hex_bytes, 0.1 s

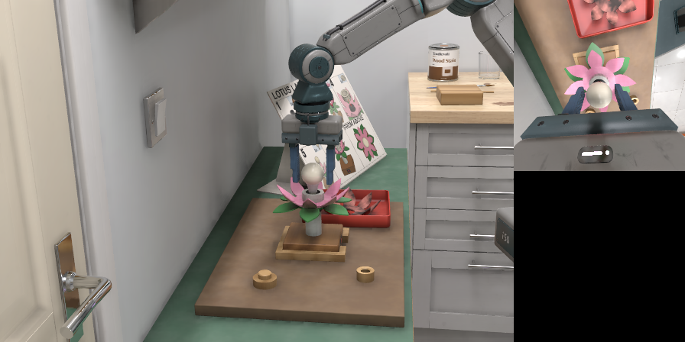R 93 462 1367, 0 100 0, 96 0 -27, 56. Camera 634, -1 31 95, 100 4 0

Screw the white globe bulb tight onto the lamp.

8008008007FE7FE54F7CB
